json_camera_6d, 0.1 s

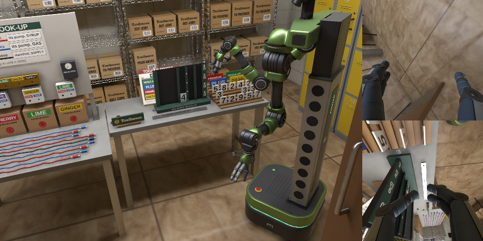R 229 -348 2099, -33 89 32, 30 42 -86, 17, tips 0 -18 146, 12 17 147, -12 17 147. L 311 312 1581, -33 94 2, 55 18 82, 126, tips 0 75 145, 12 -74 147, -12 -74 147. Base. Camera 1760, -6 -87 -49
{"right": {"position": [0.229, -0.348, 2.099], "rotation": [0.895, 0.192, 0.404, 0.297, 0.418, -0.858], "gripper": 0.017, "thumb": [0.000, -0.018, 0.146], "index": [0.012, 0.017, 0.147], "middle": [-0.012, 0.017, 0.147]}, "left": {"position": [0.311, 0.312, 1.581], "rotation": [-0.767, -0.281, 0.577, 0.549, 0.178, 0.817], "gripper": 0.126, "thumb": [0.000, 0.075, 0.145], "index": [0.012, -0.074, 0.147], "middle": [-0.012, -0.074, 0.147]}, "base": [0.000, 0.000, 0.000]}

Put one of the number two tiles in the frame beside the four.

{"right": {"position": [0.295, -0.303, 2.130], "rotation": [0.881, 0.207, 0.425, 0.308, 0.431, -0.848], "gripper": 0.018, "thumb": [0.000, -0.018, 0.146], "index": [0.012, 0.017, 0.147], "middle": [-0.012, 0.017, 0.147]}, "left": {"position": [0.311, 0.312, 1.581], "rotation": [-0.767, -0.281, 0.577, 0.549, 0.179, 0.817], "gripper": 0.126, "thumb": [0.000, 0.075, 0.145], "index": [0.012, -0.074, 0.147], "middle": [-0.012, -0.074, 0.147]}, "base": [0.000, 0.000, 0.000]}
